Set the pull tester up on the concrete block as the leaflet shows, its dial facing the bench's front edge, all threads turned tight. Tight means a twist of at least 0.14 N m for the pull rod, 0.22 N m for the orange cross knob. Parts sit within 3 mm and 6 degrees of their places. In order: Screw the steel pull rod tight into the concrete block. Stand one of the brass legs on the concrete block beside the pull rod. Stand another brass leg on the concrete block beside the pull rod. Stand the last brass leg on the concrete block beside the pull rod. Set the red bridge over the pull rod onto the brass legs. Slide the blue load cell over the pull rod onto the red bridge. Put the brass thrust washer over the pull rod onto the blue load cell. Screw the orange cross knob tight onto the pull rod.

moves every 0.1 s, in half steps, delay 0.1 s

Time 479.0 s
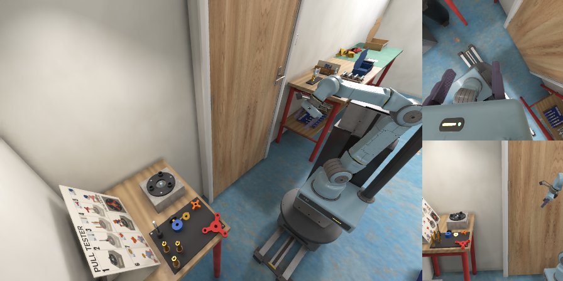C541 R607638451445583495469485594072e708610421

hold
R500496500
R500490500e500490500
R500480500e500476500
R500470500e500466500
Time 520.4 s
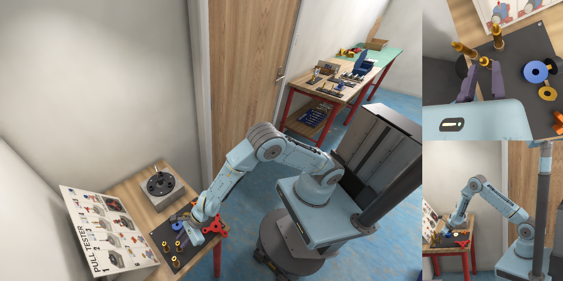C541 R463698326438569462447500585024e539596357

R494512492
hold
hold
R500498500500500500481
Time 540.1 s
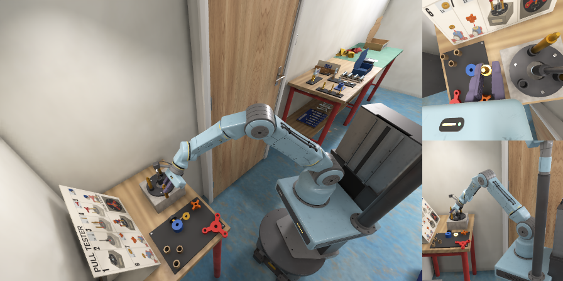C541 R445671377440568459444500583015e541589383

R494492577500520500500
R497510545500512500500
R500524520500506500500
R498522505
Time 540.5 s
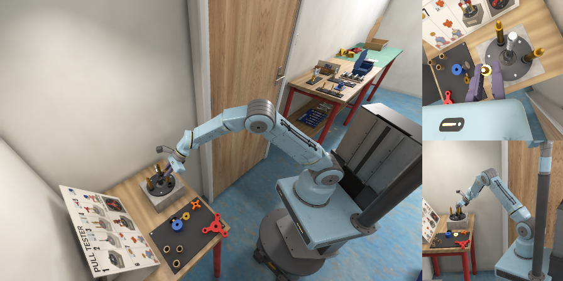C541 R444670391435568466455501589015e540590386

R498508501
R500502500
hold
hold
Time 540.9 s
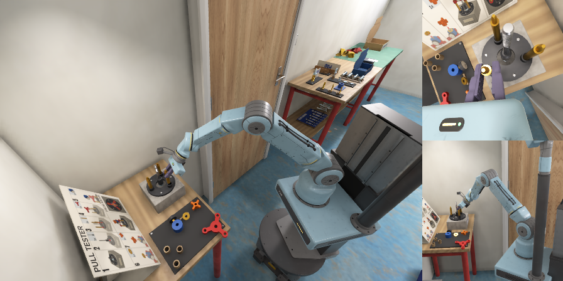C541 R443673392435568467455501589015e539591386

hold
hold
R502506499501500502500
R504514498
R503518501
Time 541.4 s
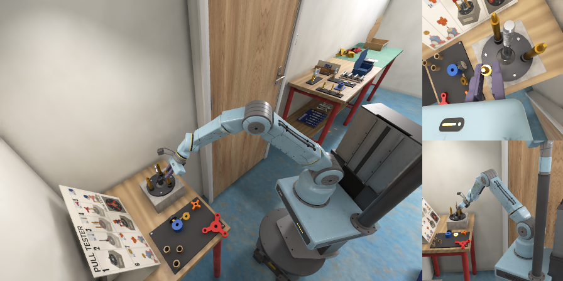C541 R444674392434568467455500589015e539591387

R501518502
R500522500
R499524498
R500516500
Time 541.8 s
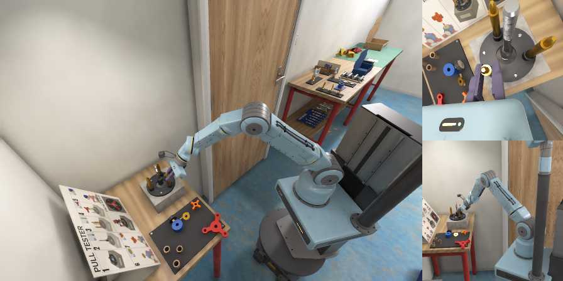C541 R444679392434568467455500589015e537593387

hold
hold
R500502500502500499510
hold
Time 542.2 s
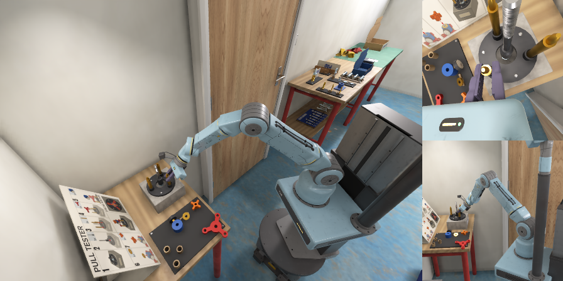C541 R444680392434568467455500589017e537594388

R500500500500500500500
hold
hold
R500500500
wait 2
R500500504
R503494507
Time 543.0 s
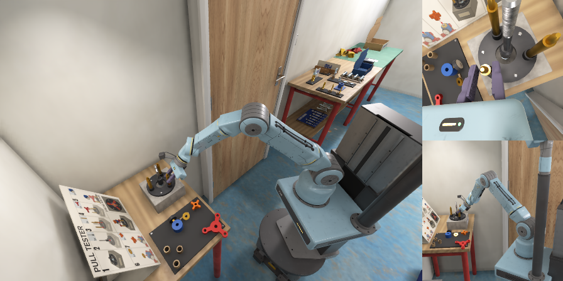C541 R444680392434568467455500589025e537594388

R519480514
R539468514500500500505
R565472498501502497500
R584490477502504495510
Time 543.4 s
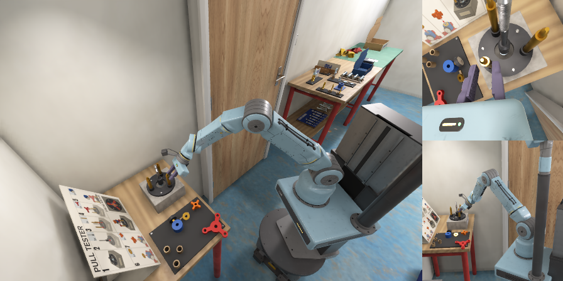C541 R450675394434568468455500590029e544586388

R587514454502504495500
R582538437502506495507e525474457
R580550428502506495500e515484444
R580548428502504495507e513490438
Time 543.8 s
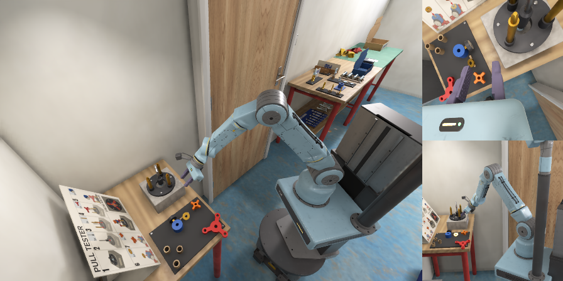C541 R469679383436571471459500591043e550579379

R577546432502506495500e511496434
R577548430504506494507e510502428
R578548429503506492500e510508422
R576546433501506493505
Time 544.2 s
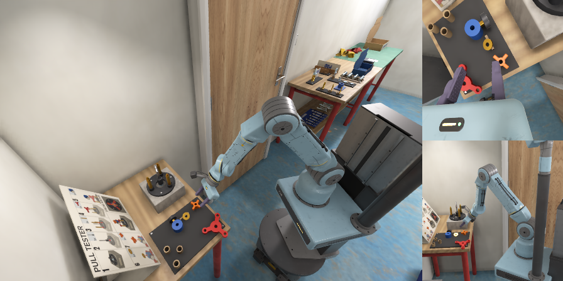C541 R486690367438574475463500593055e552579364

R566548441502504495500
R551550452501504497500
R526546469
R507538486
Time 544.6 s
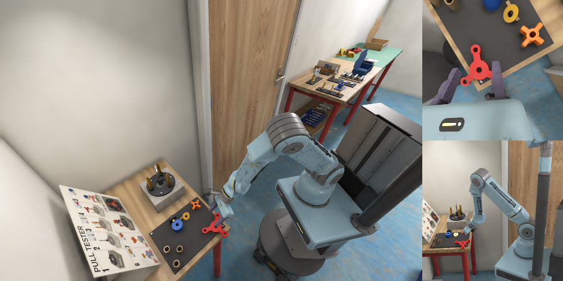C541 R498699356439576478466500594060e552583351

R500524496
R499512498
R499504498
hold
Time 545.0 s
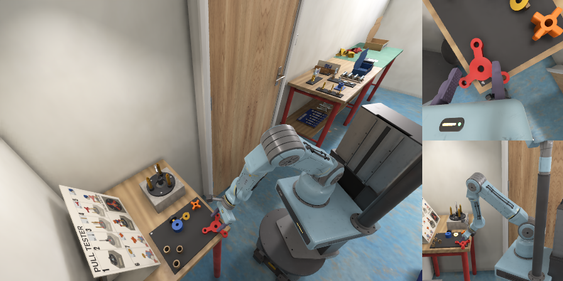C541 R499705354439576478466500594060e549588347

R500500500502500499500
hold
hold
hold
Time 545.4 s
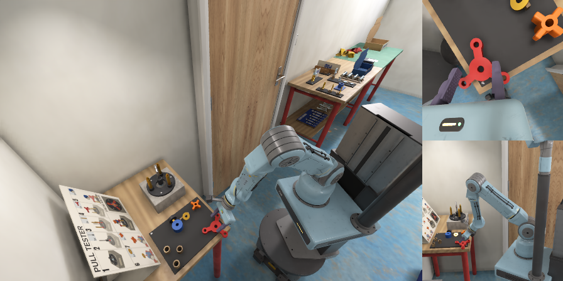C541 R499705354439577479466499594060e549588347

R497518499499500498500
R494536496499500498496
R493540494
R497530493
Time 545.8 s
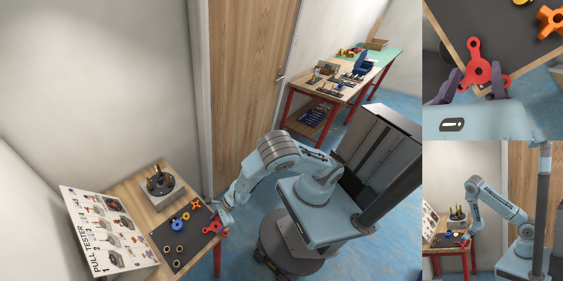C541 R498711354440577478466500594056e545594345

R500516496
hold
R500500500
R500500500500500500460
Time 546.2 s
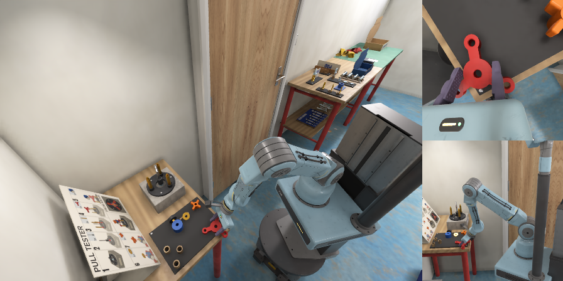C541 R498713353440577478466500594056e544596344

R500500500500500500460
R500500500500500500460
R500500500500500500490
R500500500500500500490
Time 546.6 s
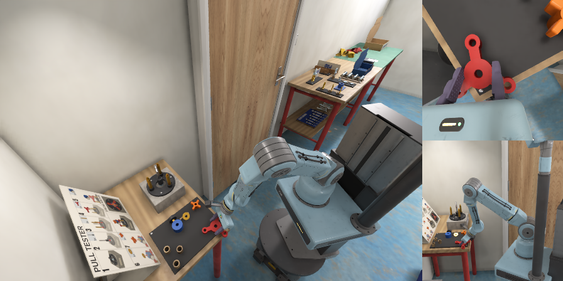C541 R498713353440577478466500594051e544596344

R500500500500500500490
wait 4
R498472501
R494442507
R479424527497496499500
R458422549497492499500
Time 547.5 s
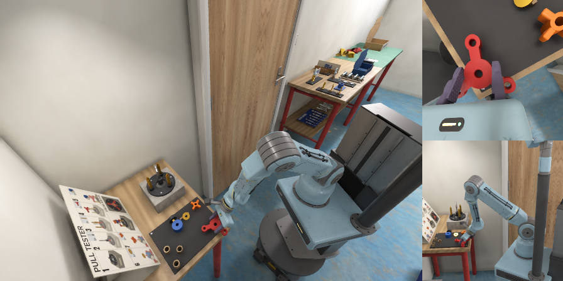C541 R498707354440577478466500594051e548590346

R440424567500490500500
R434434570500488500500
R433444566500488500500
R435446561500488500500
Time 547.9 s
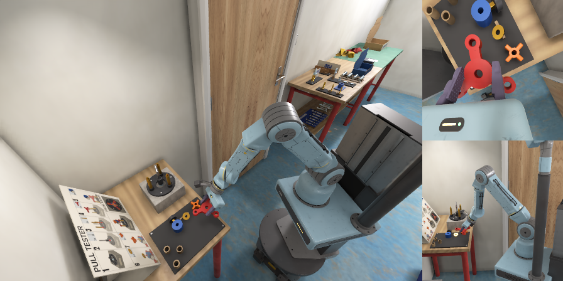C541 R484690368442577473458500591051e552578372

R440450552500490500500e501494582
R438452548498490501500e498500557
R439454541498490501500e490508517
R432450540500488500500e483516501
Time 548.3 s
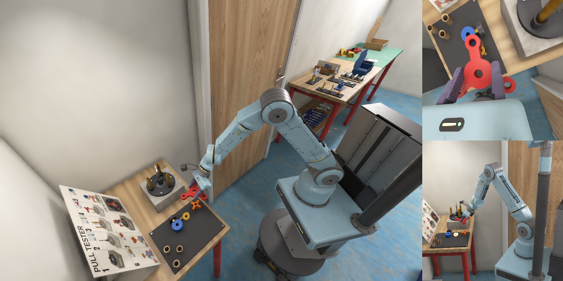C541 R470679380445577468451501587051e551579384

R421442545500488500500
R412438549500486500500
R412440542500486500500
R415444536500488500500
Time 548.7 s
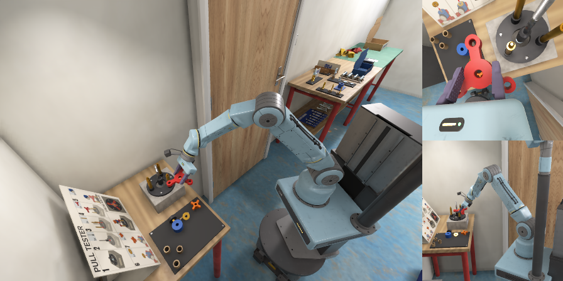C541 R453666390448577463443501582051e544586386

R422450527501490502500
R429454522501490502500
R435464517501492502500
R442472516501492502500
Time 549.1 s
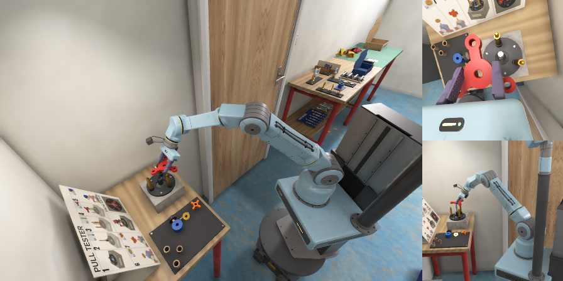C541 R436656396452577459436501577051e534598390

R454486513
R473510507498496501500
R487518501
R496514500
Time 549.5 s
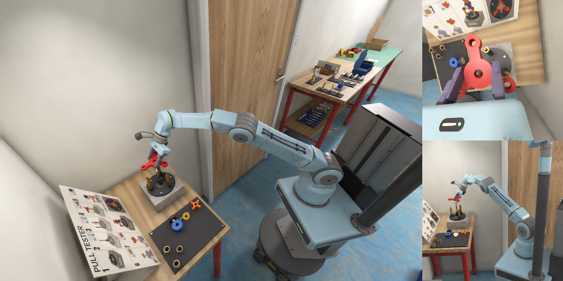C541 R428655398453577457433501575051e528609394

hold
R500502500
hold
hold
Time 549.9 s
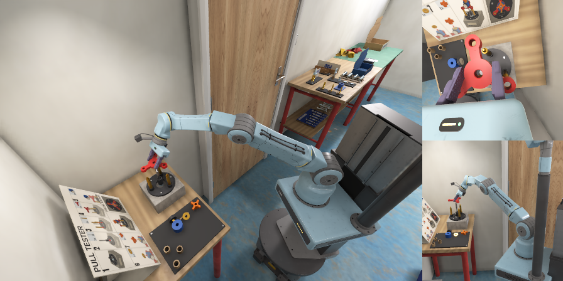C541 R427657398453577457433501575051e528609394

hold
R500506500503500501500
R502514499
R502516499
R501516502
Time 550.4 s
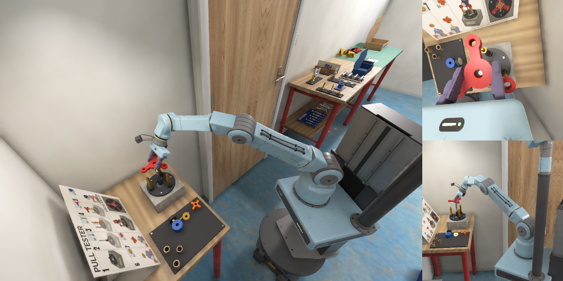C541 R427659398453577458433500574051e528609394

R501520502
R500524500
R500526500
R500530500
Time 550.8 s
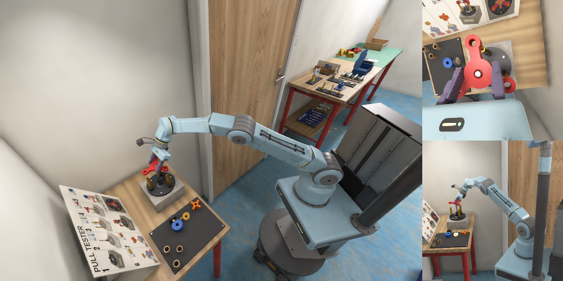C541 R427663398453577458433500574051e528610394

R500530500
R500528500
R501528502
R501528502
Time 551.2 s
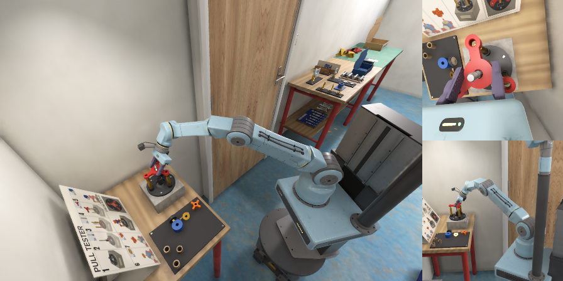C541 R427670398453577458433500574051e527612394

R500516500
hold
R500502500
hold
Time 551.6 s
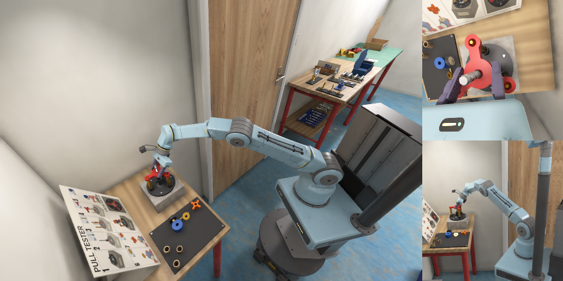C541 R427673398453577458433500575051e526613394

R500504500501500502510
R500502500501500502504
R498502501500500500508
hold
hold
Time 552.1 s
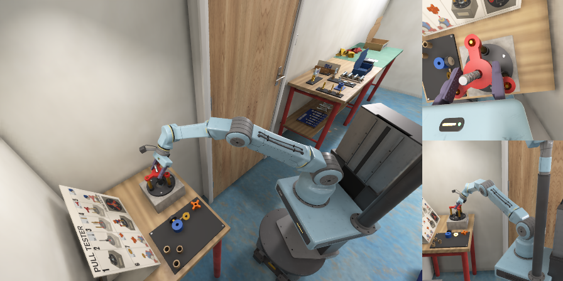C541 R427673398452577458433500575059e526613395

hold
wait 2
R499496503
R498490505
R503472507
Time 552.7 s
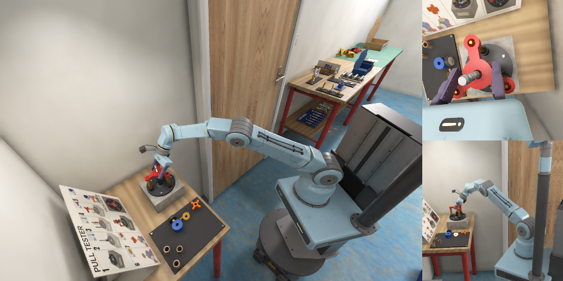C541 R427673399452577458433500575060e526613395

R509450505500498500500
R519426489504488498500
R530416468506476498500
R537430434507462497500
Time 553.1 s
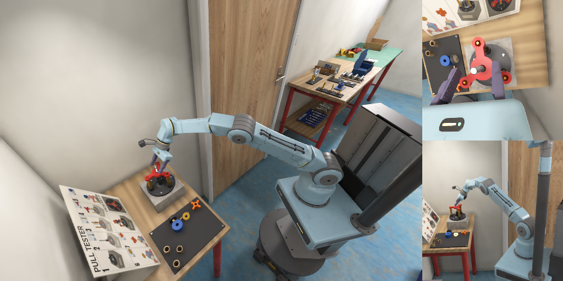C541 R430660398456578456429499570060e530606394

R541456413511452495500
R541478402513448494500
R542490399511444495497
R539512403511446495500
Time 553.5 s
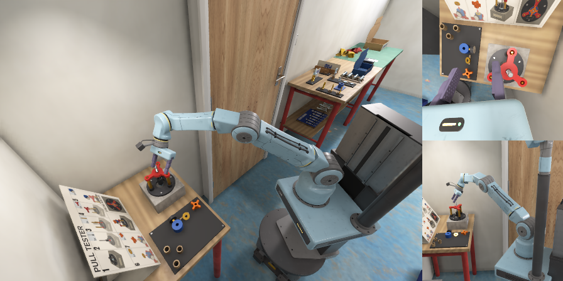C541 R439651379475583450409497540060e531603386

R540534405511448495500
R535564420509456496500
R527590441507464497500
R520604455506472498500
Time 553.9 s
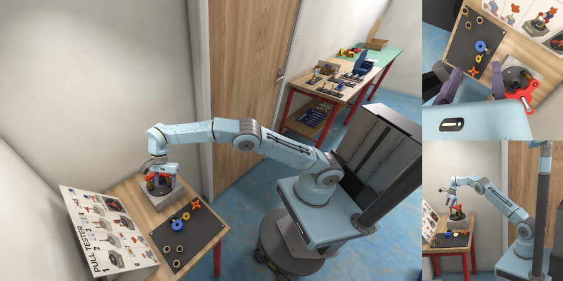C541 R447661360496587451400498505057e529607378

R517608458506476498500
R515606463506480498500
R515604465504480498500
R513592470504484498500
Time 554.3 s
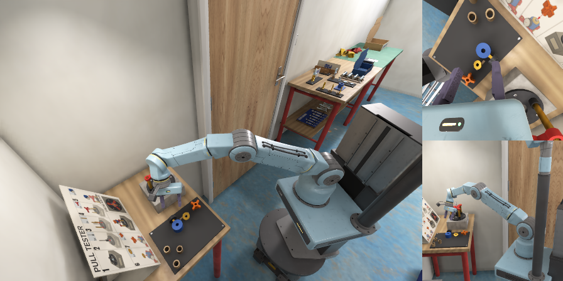C541 R450685351506589454401500487057e525616373

R510578478504488498500
R505558487
R501542493500498500500
R501526497
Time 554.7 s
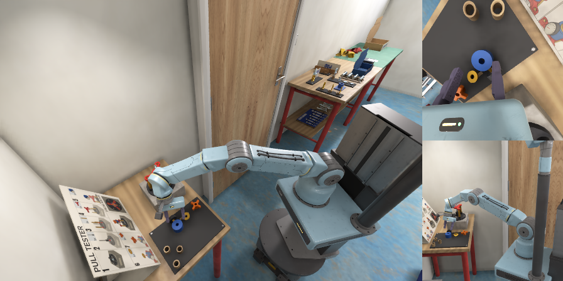C541 R452700347510590457402501479057e522624370

R501512497
hold
hold
hold
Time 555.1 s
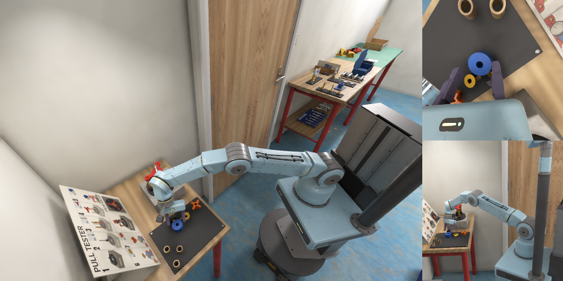C541 R452703346510589456402501479057e522625370

R501518497
R502536495500500500495
R504540494
R506530498
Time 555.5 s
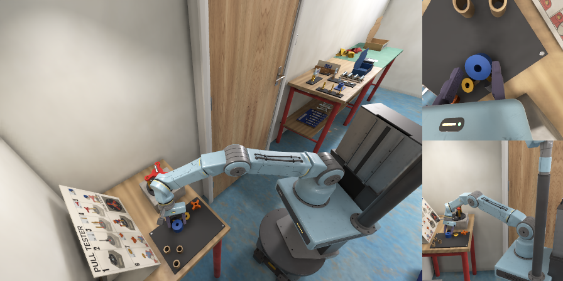C541 R453709346510589457402501479052e521628370

R506516498
hold
hold
R500500500499500498460
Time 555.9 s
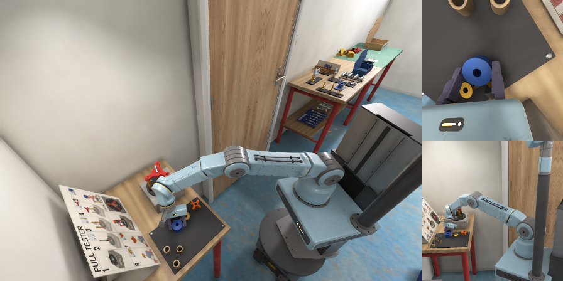C541 R453711345510589456402501479052e521628369

R500500500499500498460
R500500500500500500460
R498500501501500502490
R498500501500500500490
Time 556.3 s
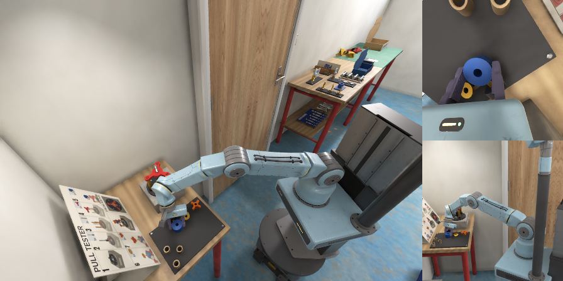C541 R453711345511589456402501479048e521628369

R500500500500500500490
hold
hold
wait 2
R500474500
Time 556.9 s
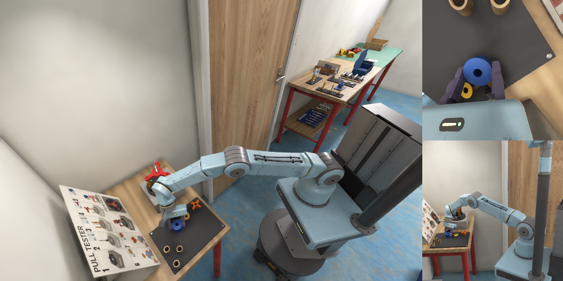C541 R453711345510589456402501479047e521628369

R499444503500502500500
R496410511500510500500
R492392521500518500500
R487382532500524500500
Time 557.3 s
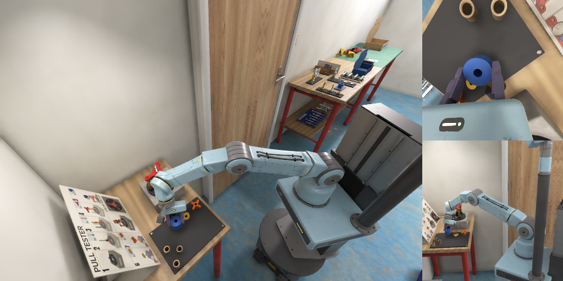C541 R453697347508589456401501484047e524617370

R485386537499528498500
R484390538499532498500
R482386540500534500500
R482390545500536500500
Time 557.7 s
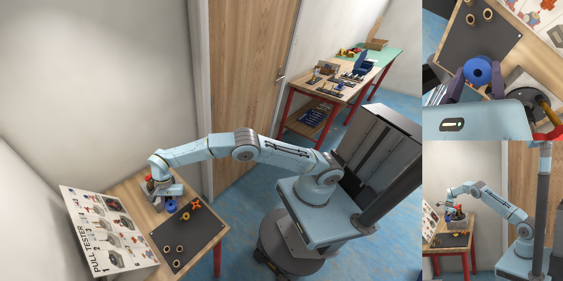C541 R449672355498589455400501507047e530605374

R478404551500542500500
R475432559500548500500
R471456565500554500500
R471480569500556500500
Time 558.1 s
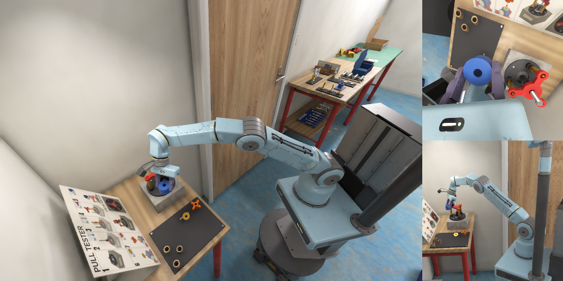C541 R444654367483589459408501540047e533599377

R474492570500556500500
R474494570500556500500
R472492571502556499500
R472488571502558499500
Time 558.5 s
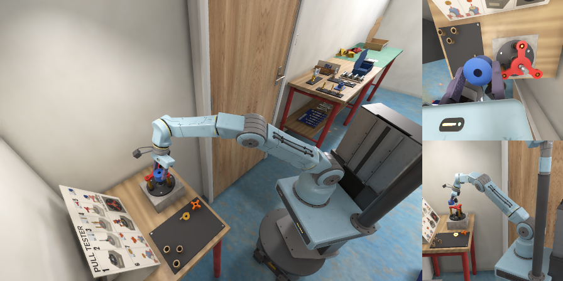C541 R438652382467590470434501575047e533599378

R473486568500556500500
R476490567500552500500
R480498559500546500500
R488512538501530502500
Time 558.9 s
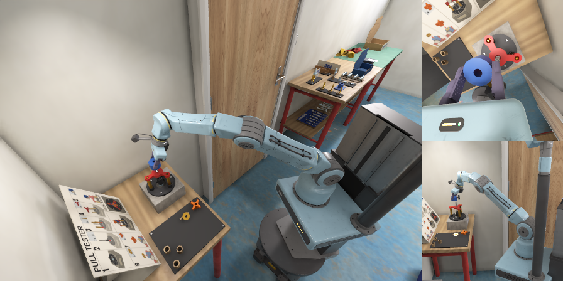C541 R432650397458590486470501595047e531603379

R495522518501514502500
R498518505
R500508500499502498500
hold
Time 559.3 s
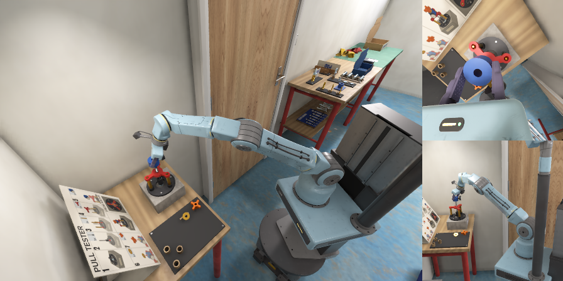C541 R431654401456589491480500598047e530604378

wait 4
R502498499
hold
hold
hold
R502504499500498500500
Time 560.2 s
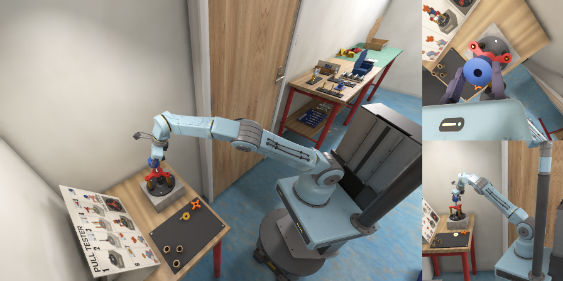C541 R431654401457590491480500598047e530604378

R503512501
R503516501
R502516499498500501500
R502518499
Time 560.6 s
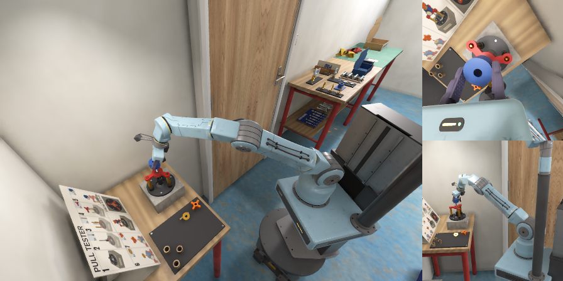C541 R431658401457590491479500598047e530604378

R502524499
R500526500
R500526500
R502526499
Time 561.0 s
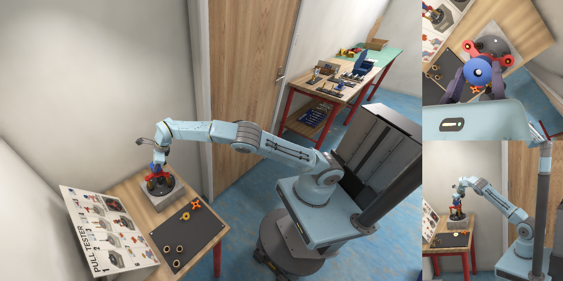C541 R431664401456590490479500598047e529606378

R502524499
R502514499
hold
R501500502500500500500
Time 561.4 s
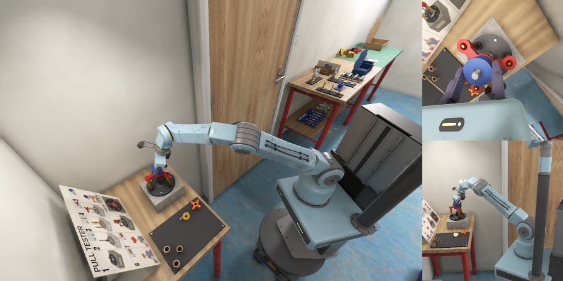C541 R431667401456589490479500598047e529606377

hold
R500502500500500500510
R500502500500500500503
R500502500500500500509
R500498500
